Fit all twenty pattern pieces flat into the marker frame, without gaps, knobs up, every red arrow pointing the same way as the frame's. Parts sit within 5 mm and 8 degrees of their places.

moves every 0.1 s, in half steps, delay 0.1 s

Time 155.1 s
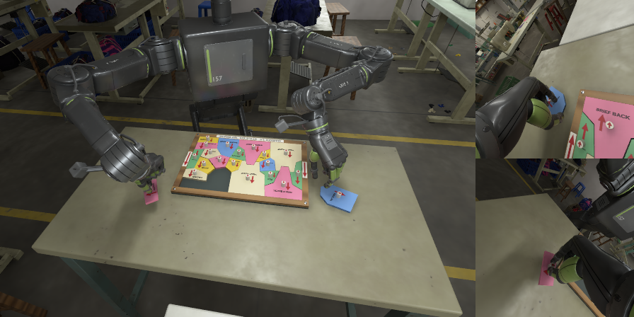C544 R441636368500600503480497598000t515536625i516558626m507544565r490542558l478542552e399578397 L557640371501600498442502582014t515473625i515432626m506456574r490460566l478461559e602590443

R560496535500430500500e556460484 L554506478498480499500
R560496535500430500500e558468486 L527502491498490500500
R560496535500430500500e561466489 L510500498
R558498533500432500500e559476489
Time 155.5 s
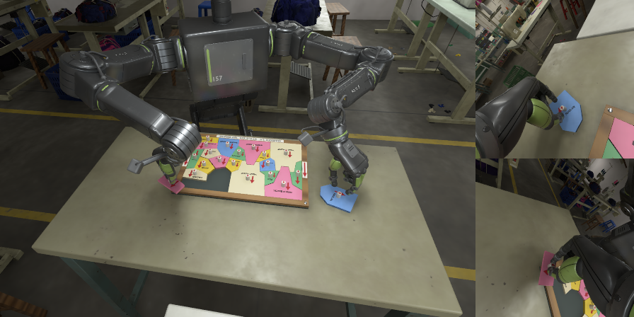C544 R453636375498600502433497574000t515536625i516558626m507544565r490542558l478542552e411568394 L568642367501600498432502573014t515473625i515432626m506456574r490460566l478461559e603591444

R552508528500440500500e551490489 L498498500500500498500
R543518522500452500500
R527524516500470500500
R513526509500486498500
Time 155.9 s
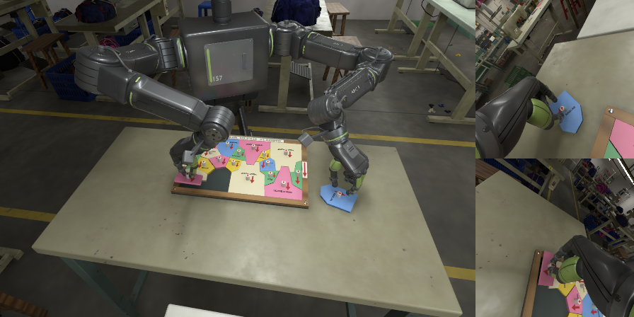C544 R464639381497600501409497541000t515536625i516558626m507544565r490542558l478542552e423565392 L568642366502600498432503573014t515473625i515432626m506456574r490460566l478461559e602591444

R503518505 L499496502
R499506502500498500500t502508498r499501499
hold
hold
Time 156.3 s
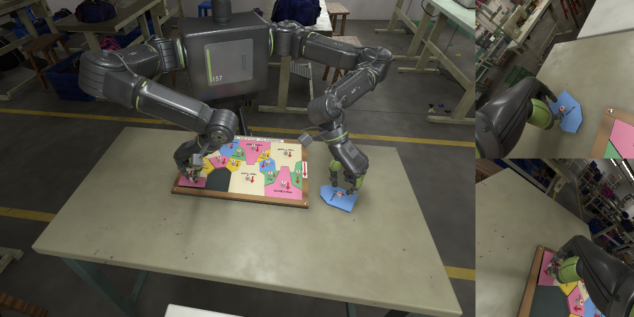C544 R465642381497600501407497537000t515536625i516558626m507544565r490542557l478542552e424567391 L568642366502600498432503573014t515473625i515432626m506456574r490460566l478461559e602591444

hold
hold
R498498500 L498498500
R496500501 L496498501
hold
